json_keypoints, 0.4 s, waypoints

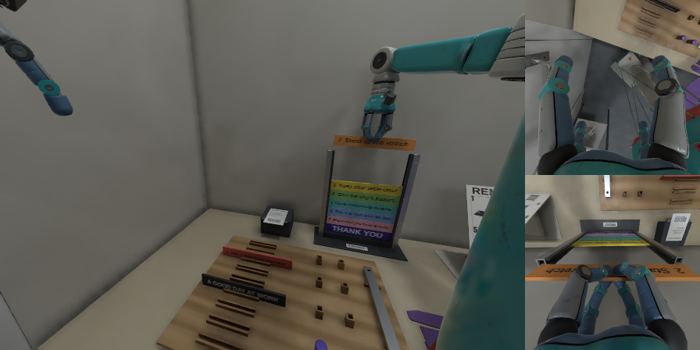R 301 -737 390, 1 3 -100, 95 -31 0, 6, tips 0 -10 122, 10 0 122, 0 9 123, -9 0 123. L 418 6 465, 0 0 -100, 0 -100 0, 126, tips 0 73 123, 73 0 123, 0 -73 123, -73 0 123. Base. Head -46 17. Camera 141 -67 453, 67 -68 -30, -72 -70 0
{"right": {"points": [299.6, -741.4, 510.4, 288.9, -733.2, 390.4, 313.7, -741.3, 390.5], "thumb": [0.0, -10.3, 122.5], "index": [10.5, 0.0, 122.3], "middle": [0.0, 9.1, 123.3], "ring": [-9.3, 0.0, 122.7]}, "left": {"points": [418.4, 6.3, 585.4, 418.3, -66.7, 465.4, 418.2, 79.4, 465.5], "thumb": [0.0, 72.7, 123.1], "index": [72.8, 0.0, 123.1], "middle": [0.0, -72.8, 123.1], "ring": [-72.8, 0.0, 123.1]}, "base": [0.0, 0.0, 0.000], "head": [-0.800, 0.302]}

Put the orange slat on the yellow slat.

{"right": {"points": [298.6, -740.2, 495.6, 292.3, -734.4, 375.5, 311.2, -740.7, 375.9], "thumb": [0.0, 1.9, 115.3], "index": [-7.5, -2.0, 111.3], "middle": [0.0, -9.9, 112.0], "ring": [8.7, -2.0, 111.7]}, "left": {"points": [418.6, 6.3, 585.3, 418.5, -66.7, 465.3, 418.5, 79.4, 465.3]}, "base": [0.0, -0.1, 0.000]}
